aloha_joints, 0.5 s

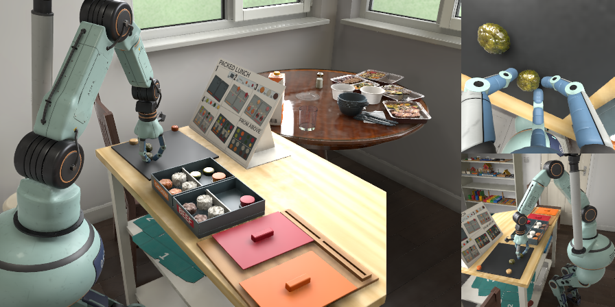R joints -59 27 113 -11 32 133, 199 403 27, -2 6 -100, 43 -90 -6, 35, tips 0 -46 147, 13 7 146, -13 8 147. Torso joints 205. Base. Camera 196 -1033 752, 18 88 -45, 98 -20 0
[-1.031, 0.475, 1.981, -0.198, 0.565, 2.315, 0.25, 0.000, -0.046, 0.147, 0.013, 0.007, 0.146, -0.013, 0.008, 0.147, 0.205, 0.000, 0.000, 0.000]

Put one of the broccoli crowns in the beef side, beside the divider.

[-1.031, 0.475, 1.981, -0.198, 0.565, 2.315, 0.10, 0.000, -0.036, 0.146, 0.007, 0.004, 0.147, -0.006, 0.002, 0.146, 0.205, 0.000, 0.000, 0.000]
